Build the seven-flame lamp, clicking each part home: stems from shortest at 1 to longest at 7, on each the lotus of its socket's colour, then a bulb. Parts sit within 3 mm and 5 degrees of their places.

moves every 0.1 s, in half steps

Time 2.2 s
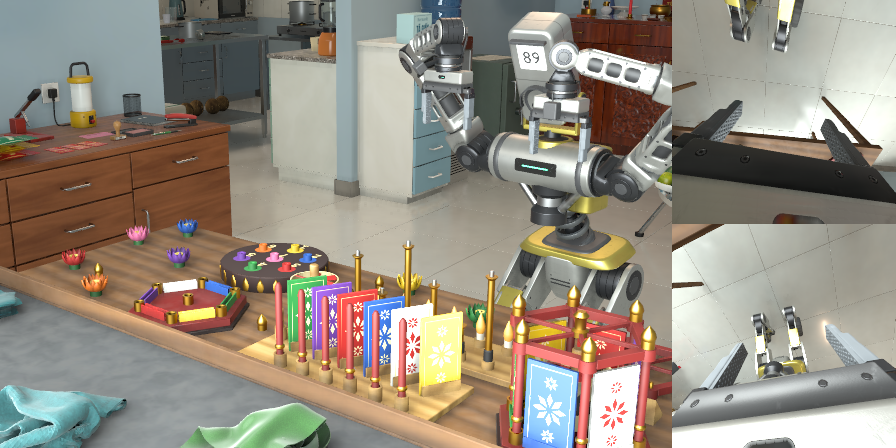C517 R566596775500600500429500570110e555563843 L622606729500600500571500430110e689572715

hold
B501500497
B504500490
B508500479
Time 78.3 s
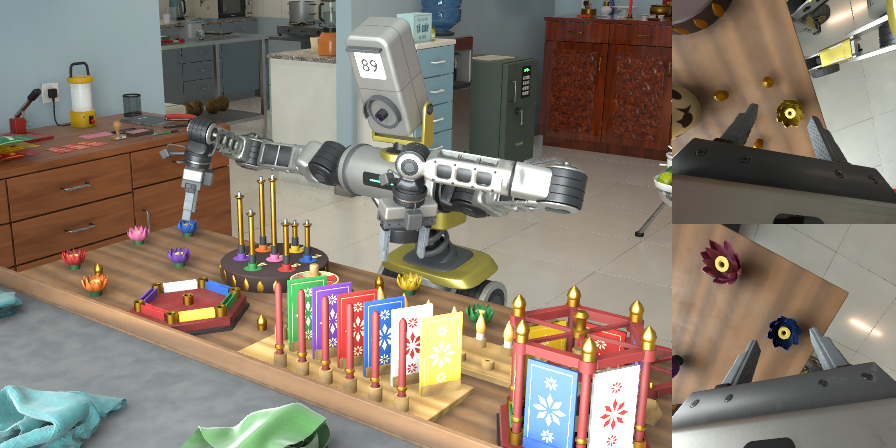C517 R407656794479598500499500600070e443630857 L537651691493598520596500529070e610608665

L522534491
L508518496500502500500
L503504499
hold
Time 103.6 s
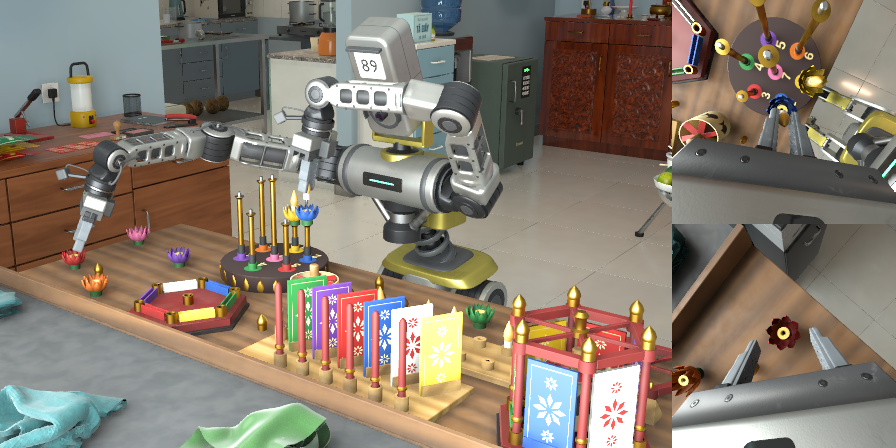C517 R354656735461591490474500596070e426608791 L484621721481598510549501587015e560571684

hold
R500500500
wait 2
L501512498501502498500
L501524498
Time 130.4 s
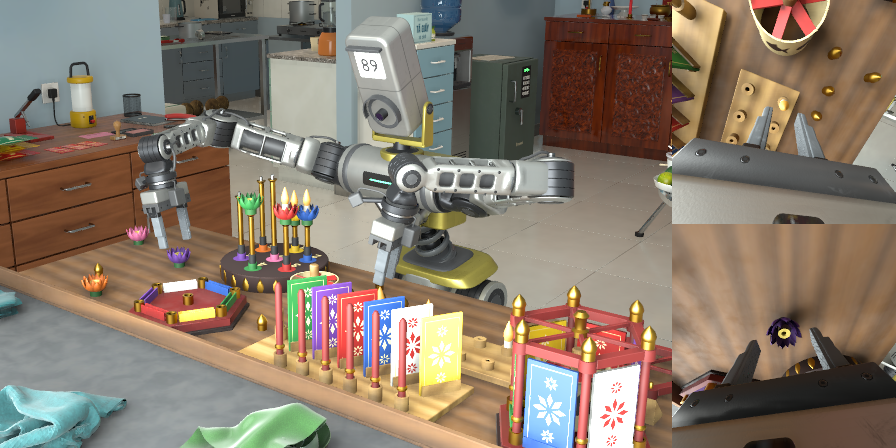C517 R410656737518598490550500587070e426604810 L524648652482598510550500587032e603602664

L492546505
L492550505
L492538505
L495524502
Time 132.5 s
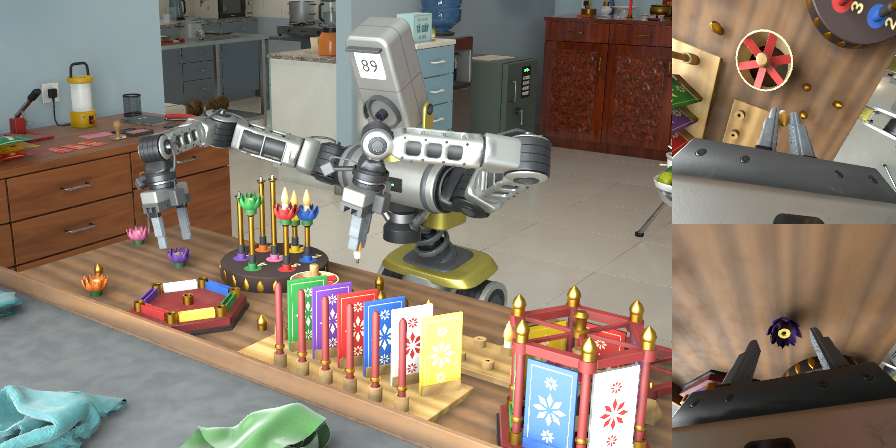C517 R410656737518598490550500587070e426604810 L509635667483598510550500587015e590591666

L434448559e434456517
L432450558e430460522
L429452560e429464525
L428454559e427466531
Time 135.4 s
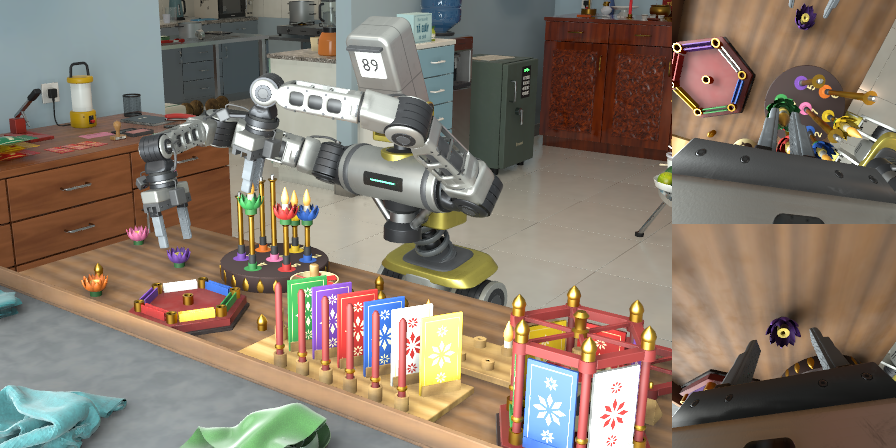C517 R410656737518598489550500587070e426604810 L455618707479597511549501587015e537579691

hold
R501520496
R506536494 L501534498
R506542494 L501520498
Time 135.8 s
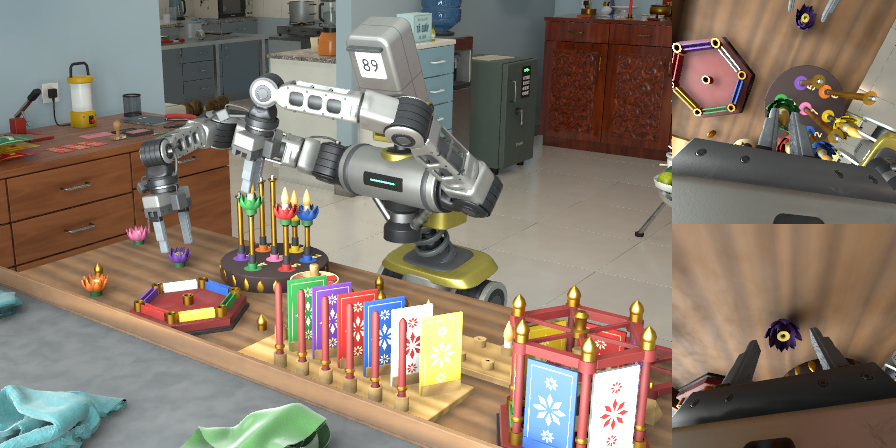C517 R411660737518598490550500587070e426605810 L455618707479597511549501587015e537579691

R504534495 L501504498
R503520497 L501500498
R503508499
hold
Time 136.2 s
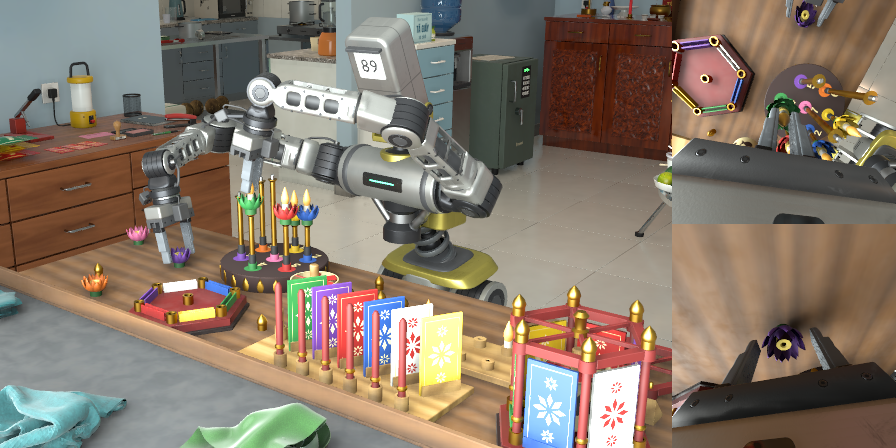C517 R411665736518598490550500587070e425607810 L455618707481598511550500587015e536579692

hold
R500500500500500500460 L501500498499500497510
R500500500500500500460
R500502500500500500460
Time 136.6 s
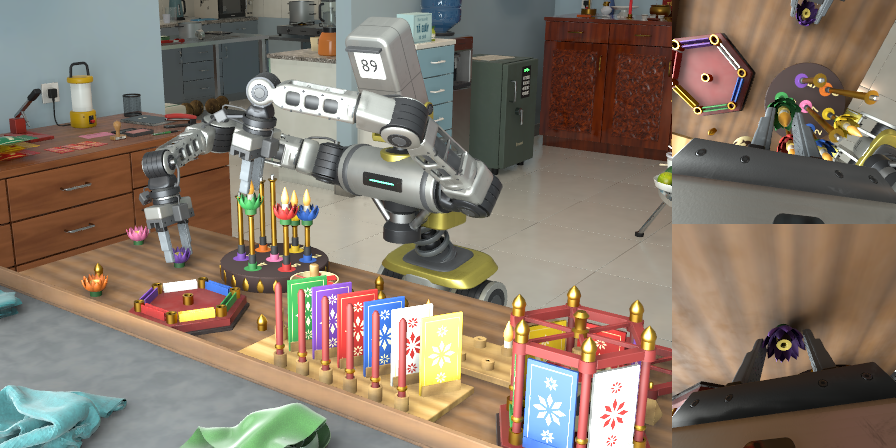C517 R411665736518598490550500587052e425607810 L455618707482598510550500587025e535579692

R500500500500500500490 L500500500500500500500
R500498500500500500490 L500494500
R501488498500500500490e503488497 L503464499
R501472498 L510434497
R505456498500504500500 L523444485
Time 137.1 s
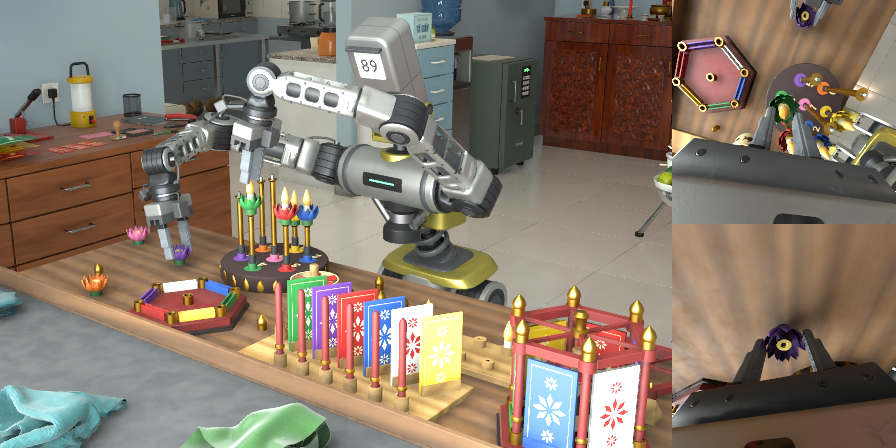C517 R411662736518598490550500587052e426605810 L456610706482598510550500587025e535578694

R512442496500510500500 L536472471501502503500
R527424491501516498500 L558496453503504503500
R540412485501520498500 L575510440503506503507e585494435
R549410482500524500500 L581520434502506505500
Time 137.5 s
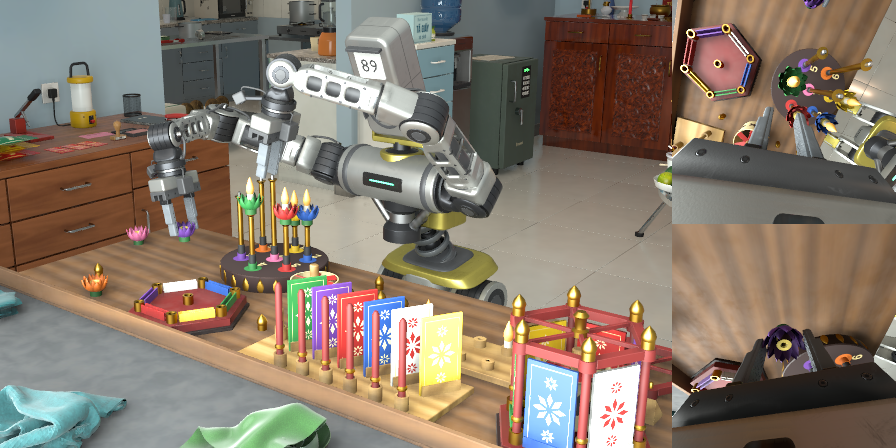C517 R417646734517598488559500581052e428599810 L468608697481597512552500586032e547576685

R556412480500526500500 L581524434502506505500
R561416479500528500500e522454491 L581528434503506503500
R564420476500528500500e526450488 L581530434503506503500
R568424476500528500500e527452484 L581532436503508503500
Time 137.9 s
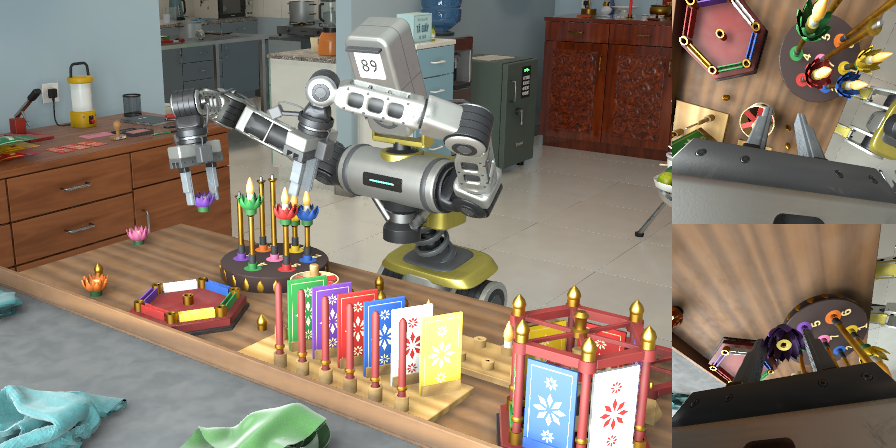C517 R429628730514598484574500567052e432589808 L485614682477596515556500583032e567580672

R570428477500526500500e528454480 L580534438503508503500
R570438477500522500500e528458480 L579536435503508503500
R566452477501518498500e526464480 L579536435503508503500
R551478482501512498500 L579536435503506503500
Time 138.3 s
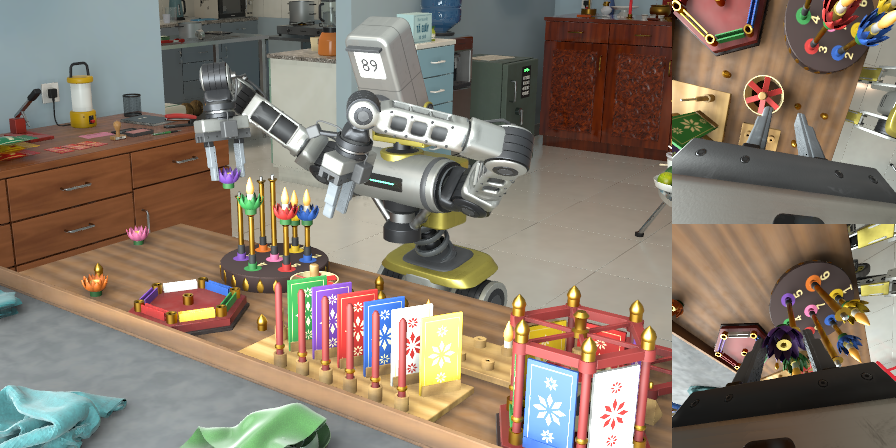C517 R444614725511598483584500554052e438580804 L502621668475595519561500580032e585589666

R532498488500508500500 L578536437503506503500
R515504495 L578538439503508503500
L578540439503508503500e562542499
L578540437503508503500e558538504
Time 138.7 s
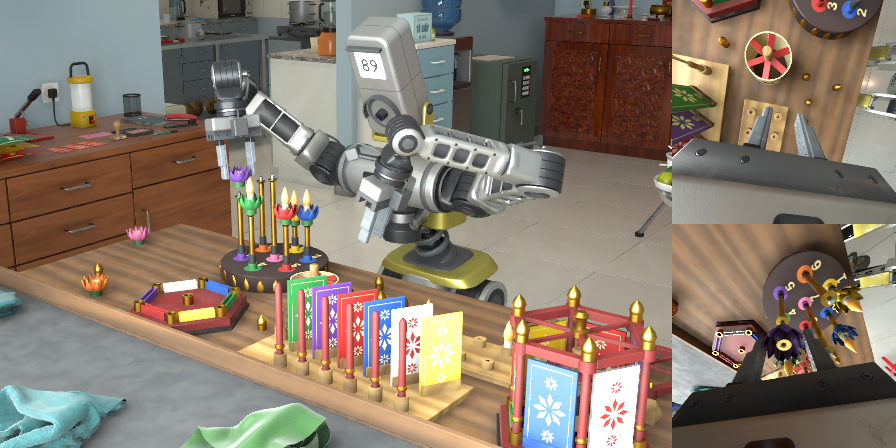C517 R449614723510598482586500550052e439578802 L519629655473594523565500576032e600600664

L576542436503506503500e551538506
L576546438503506503500e545540506
L575546440503506503500e540534508
L569546444503506503500
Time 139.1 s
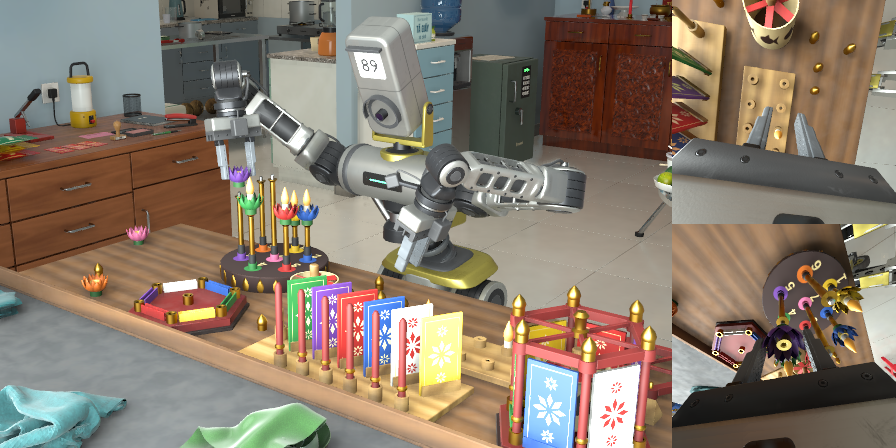C517 R449614723510598482586500551052e439578803 L536639641472592526568500573032e610608665

L561546450
L545540465502502501500
L526530482500502500500
L510516491
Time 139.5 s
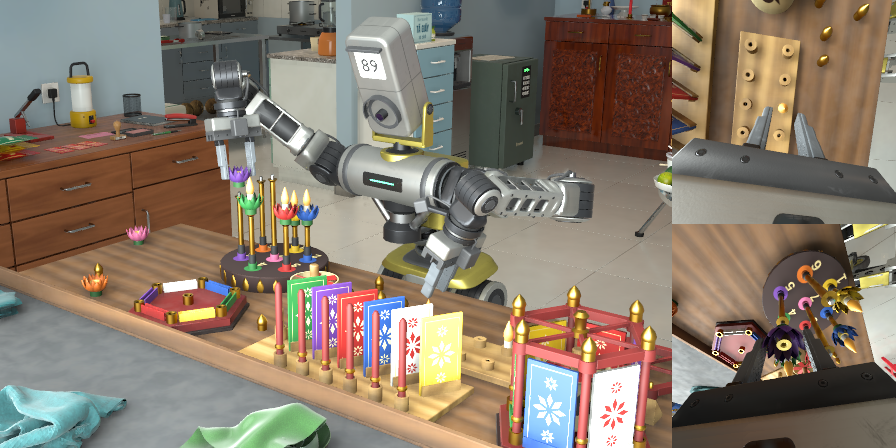C517 R449614723510598482586500551052e439579802 L546647634471591529570500571032e614612666

hold
L498500499500500500500
hold
R500502500
R500512500 L500500500
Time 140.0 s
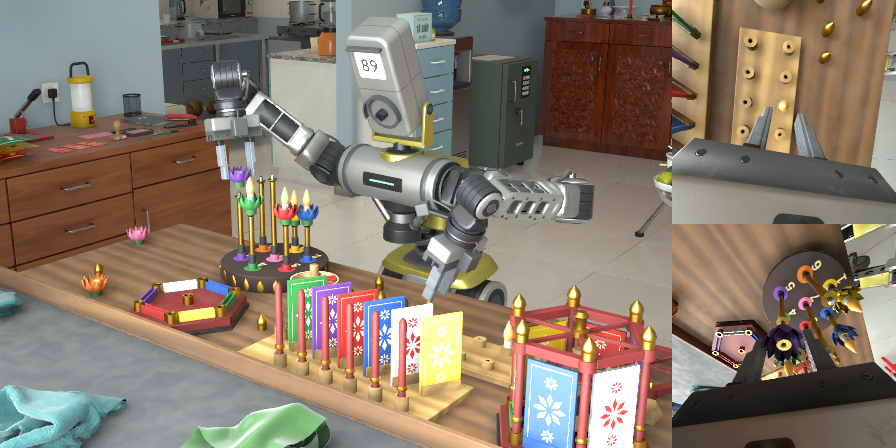C517 R449614723510598482586500551052e439579802 L546648633471591528570500571032e613612666

R500520500
R500524500
R500524500
R500524500
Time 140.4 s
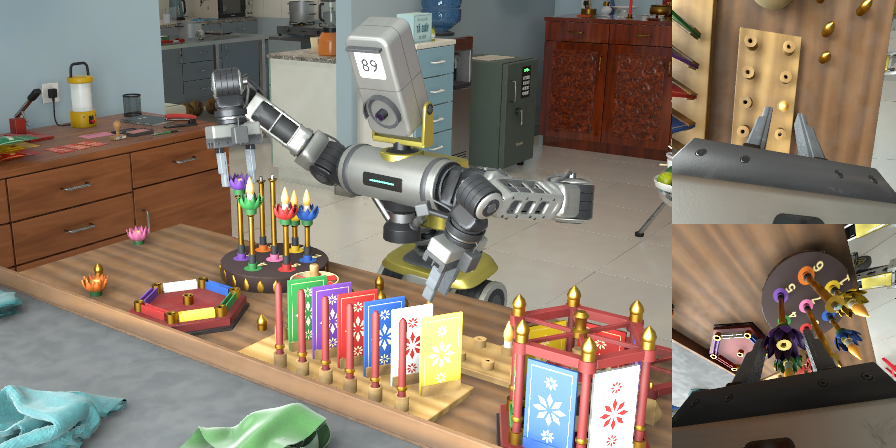C517 R449619723510598482586500551052e438580803 L546648633471591528570500571032e613612666

R500524500
R500528500
R500536500
R500538500
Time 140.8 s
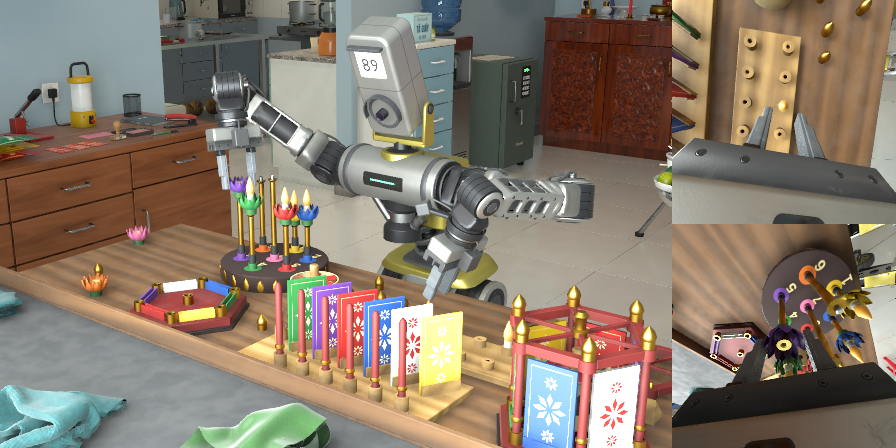C517 R449620723510598480586502550052e437581804 L546648633471591528570500571032e613612666

hold
hold
L498500499
R500532500 L497504501
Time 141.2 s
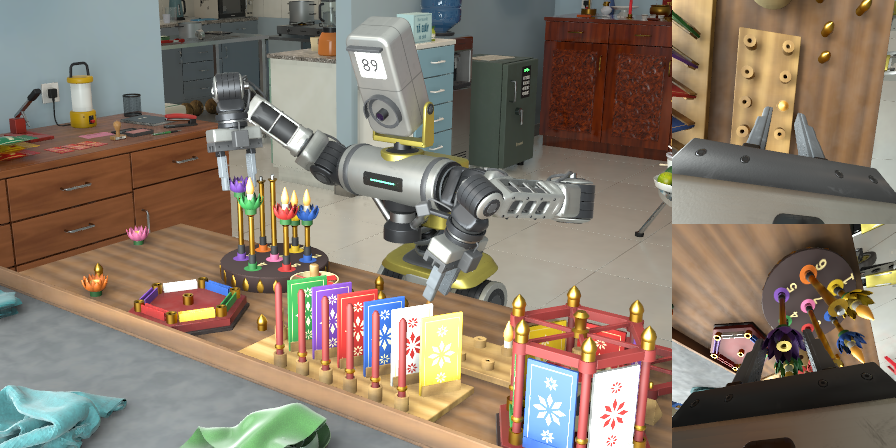C517 R449621723510597480587502550052e437581804 L546648633471591528570500571032e614612666

L492520505
R500530500 L485540512
R500516500 L483546511
R500504500 L486538510
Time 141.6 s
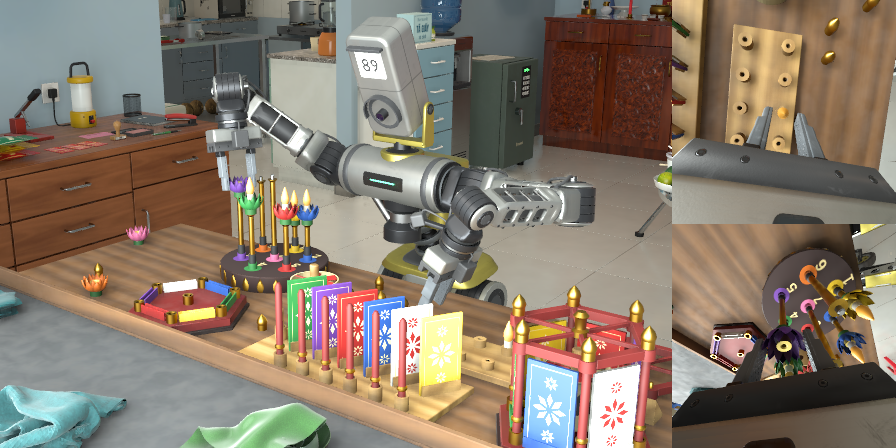C517 R449621723510598480586502550052e437581804 L544655635471591528570500571032e614614666

R500500500 L491522507
L497510503
hold
L500502500
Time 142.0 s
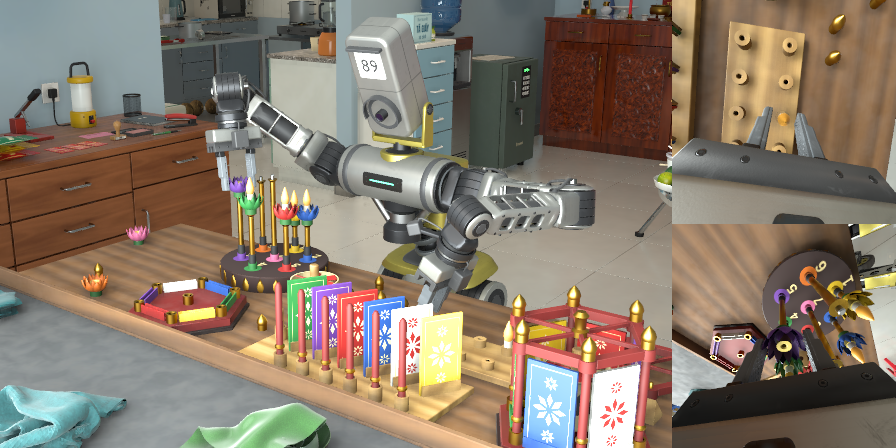C517 R448621723509598481586501550052e437581804 L543658636471591528570500571032e614615666

R502500501501500498514 L500502500500500500468
hold
hold
hold
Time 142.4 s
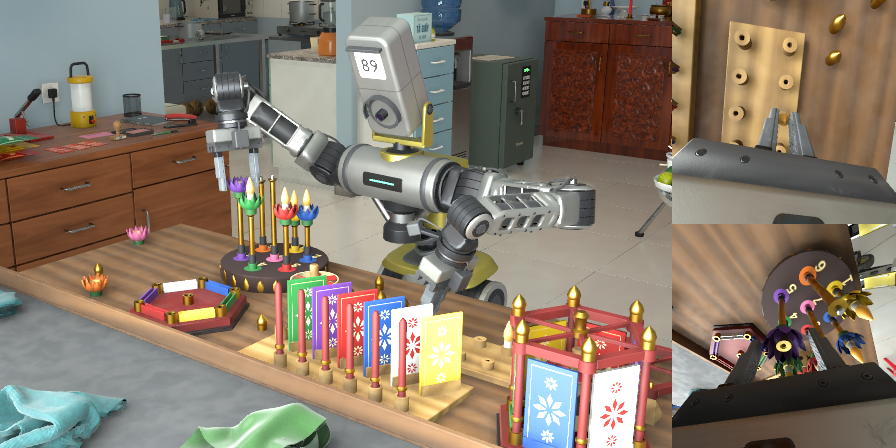C517 R449621723510598481586501550066e437581804 L543658636471591528570500571015e615615666

R500496500 L500496500
R497474501e510488497 L500474500
R494450504501502498500e516480497 L497448503
R480450501499512497500 L486432516
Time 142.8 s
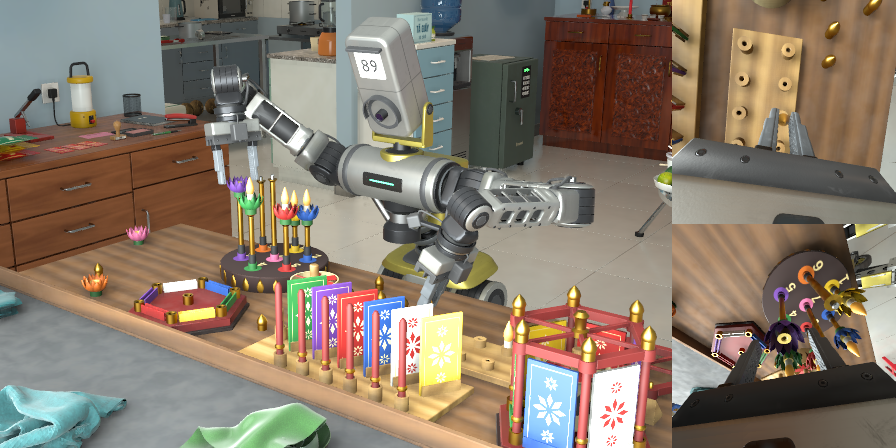C517 R448615723511598482587500550066e439579803 L543653637471591528570500571015e614614666

R461464496496524499500 L469430531
R441480487494532498500 L451434546e476466496
R430490477492536497504 L437436556
R424502468491538497500 L431442560
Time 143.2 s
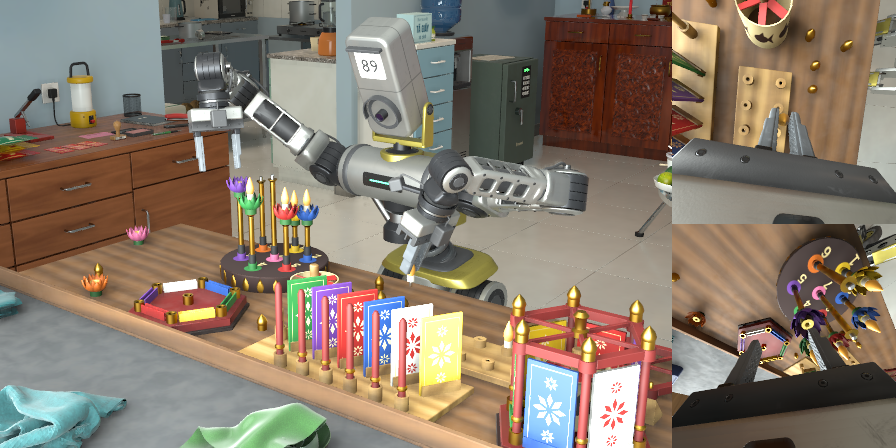C517 R437609721508597476595500530070e440579802 L533638646471592528570500571015e609607665

R421508465490538498500 L428446563
R416514463487536500500 L427448565501500503500
R411522459487536500500 L425450566503500503500e452460497
R406534455487534500500 L423454566e446454502
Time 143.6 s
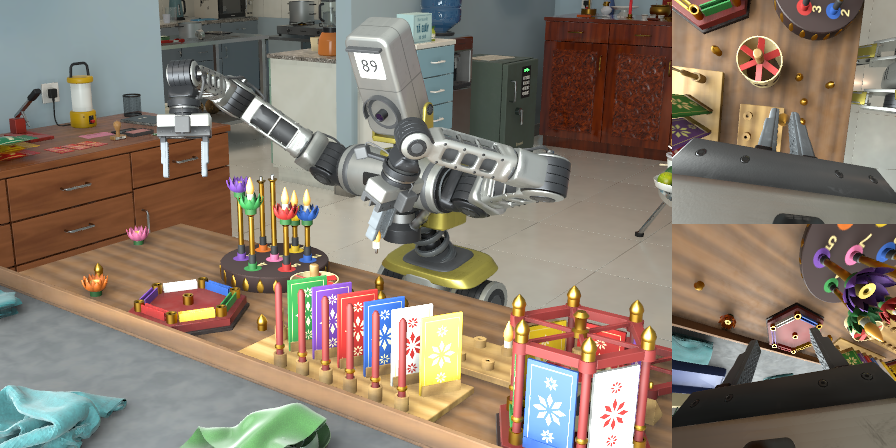C517 R419612713501594467600499503070e438582797 L517626660471591529570500571015e599599664

R404542453485530501500 L423458566503500503500
R408552454484526503500 L423460566
R411558457486524503500 L422462568503500503500
R417568459486522503500e488536468 L422464569
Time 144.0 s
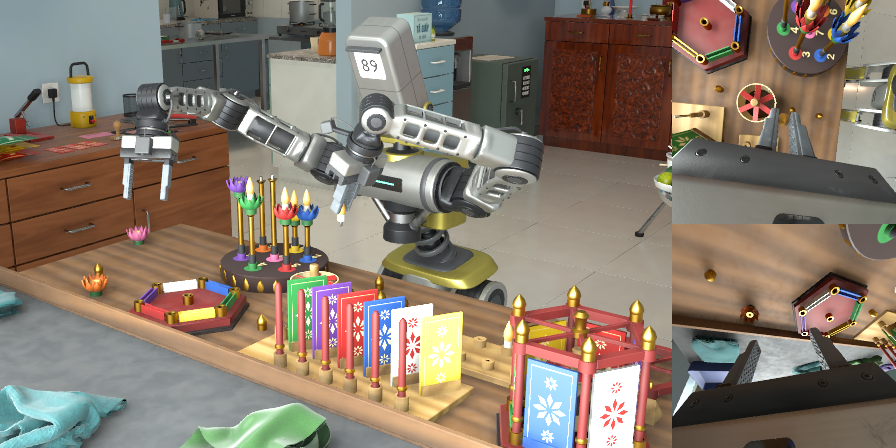C517 R399623703493590458598499482070e434589789 L501618674469590530570500571015e586591665

R422576463485522505500 L422464569
R431584468485522505500 L422466569501500503500e429462525
R437590473488524504500 L422468569e428464529
R446592478488526504500 L422472569e425470532
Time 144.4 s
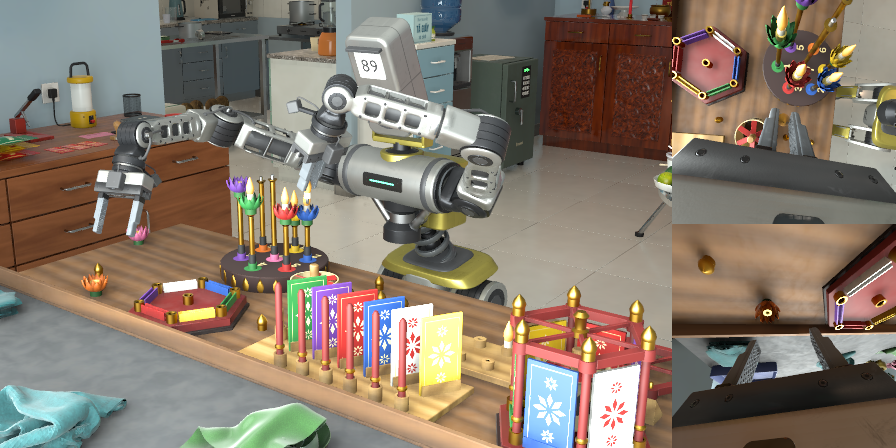C517 R383641696483586451594500466070e431598784 L484610689469590531570500571015e570583670

R457586484490526505500 L420474569e420474539
R471572492492522504500 L421476571e417476547
R485550495495514502500 L420478573500502500500e417480553
R494524498497508503500 L422482574498500499500
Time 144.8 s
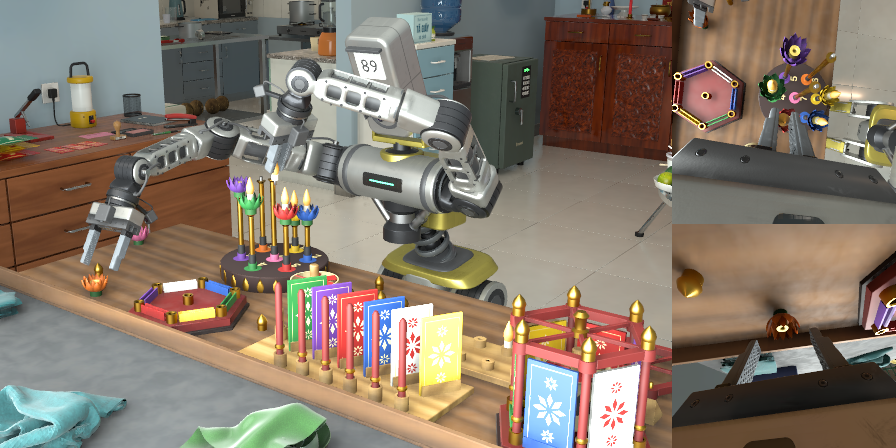C517 R376656694473582450587499451070e430605782 L467605705469590531571500571015e552578680

R498508499 L423486572496500499500
R500500500500500500500 L428494570496500499500
R500500500 L436502566499500497500
L454512549499500497500
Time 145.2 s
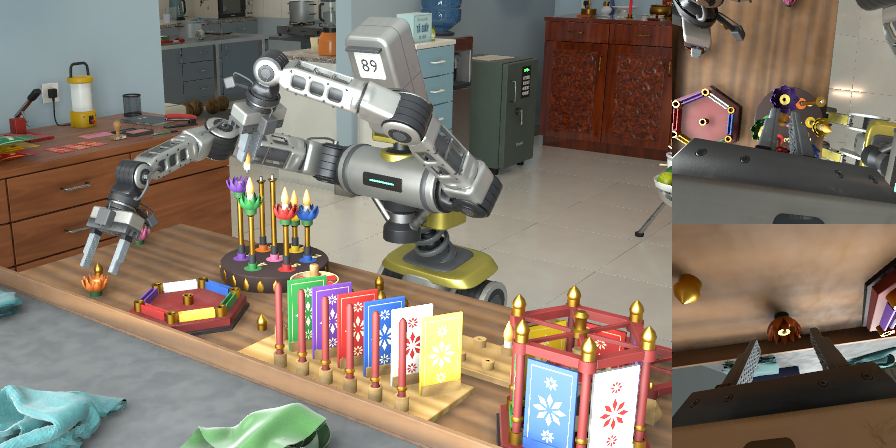C517 R376657694472582450587500450070e430605782 L451603720471591529571500571015e535577695

L474516531
L490510511
L497504501
hold
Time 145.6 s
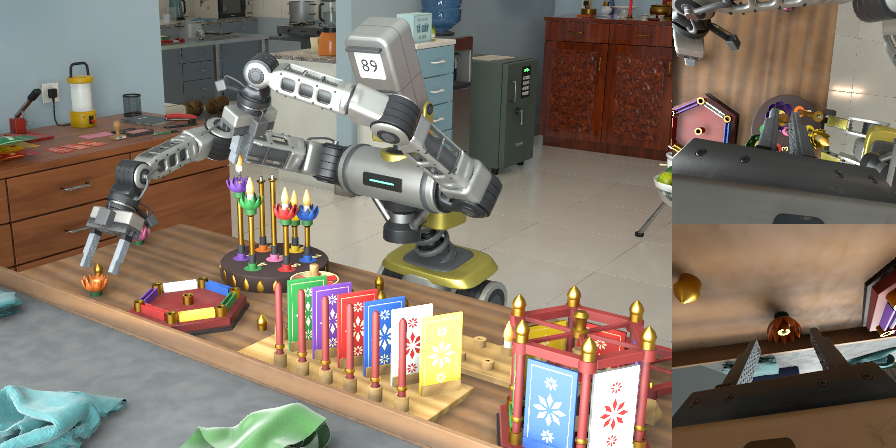C517 R376657694472582450587500450070e430605782 L448606724471591529571500571015e531579698

L500500500
hold
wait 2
L498512499
L498522499
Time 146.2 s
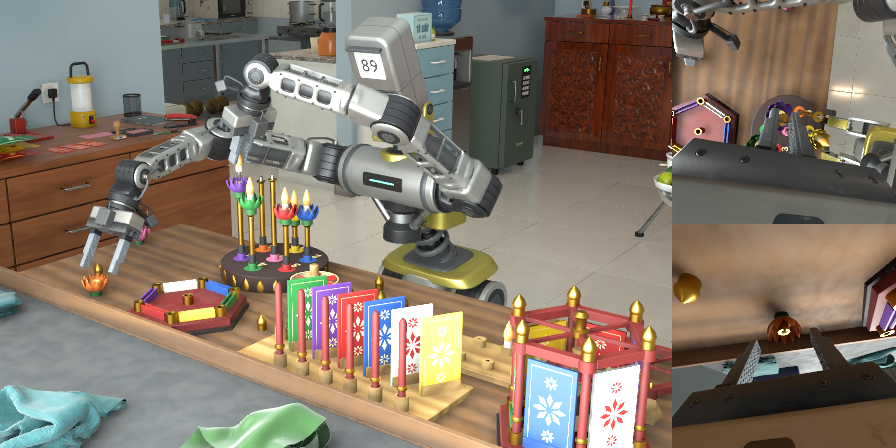C517 R376657694472582450587500450070e430605782 L448606724471591529571500571015e531579698

L498526499
L500524500
L499526502
L500528500
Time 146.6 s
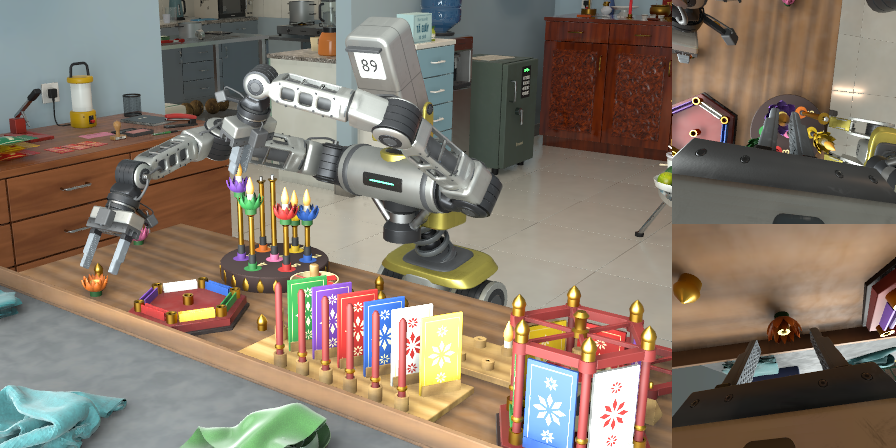C517 R376657694472582450587500450070e430605782 L447612724471591529570500571015e532580695

L500530500
L499540502499500497500
L499540502
hold
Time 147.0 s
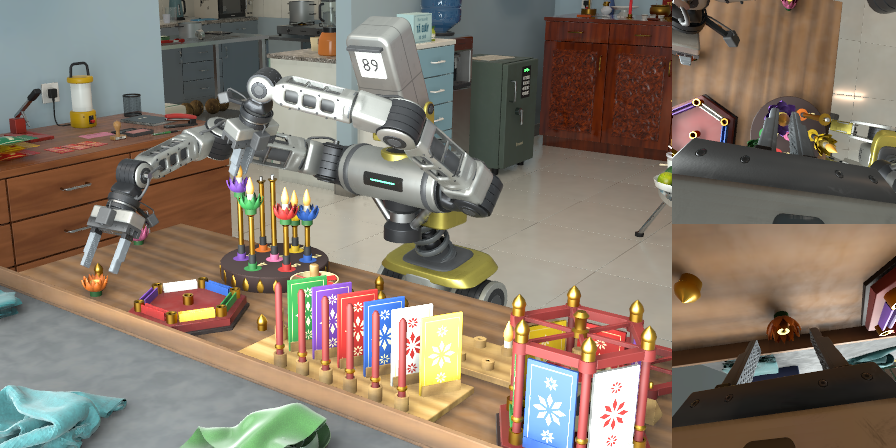C517 R376657694472582450587500450070e430605782 L448612724468590529570502571015e533580693

hold
R498502499
R497504497
R493516489
R490532480 L497536501
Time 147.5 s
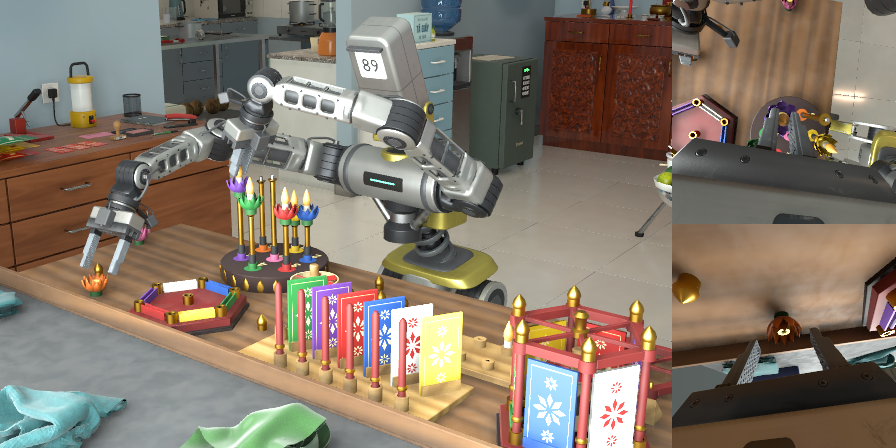C517 R376658693471582450587500450070e430606781 L448612724468590530570501572015e533580693

R489536479 L497520501
R488530481 L497506501e492496516
R491518488 L499502502
R498508495
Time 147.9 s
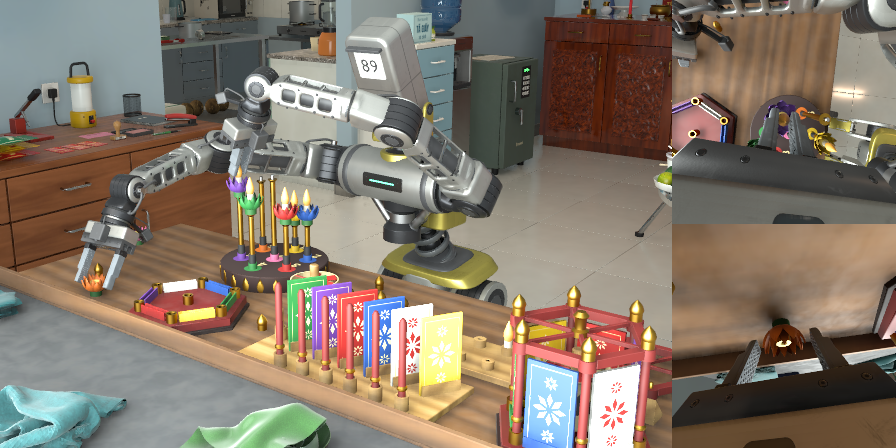C517 R374664690472582450587500450070e431611776 L447612724471591529570500571015e532580695

L500500500
hold
hold
R500500500500500500460 L500500500500500500510
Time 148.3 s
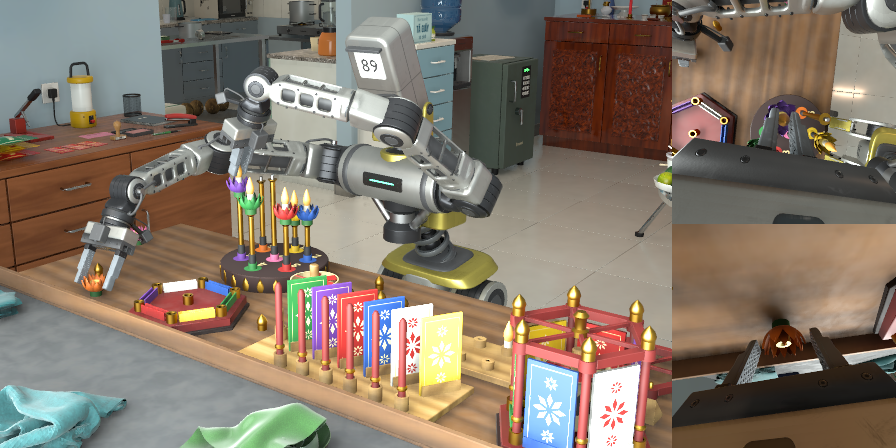C517 R374664689472582450587500450070e431611775 L447612724471591529570500571015e532580695

R500500500500500500460
R500500500500500500460
R500500500500500500490
R500498500500500500490 L500496500
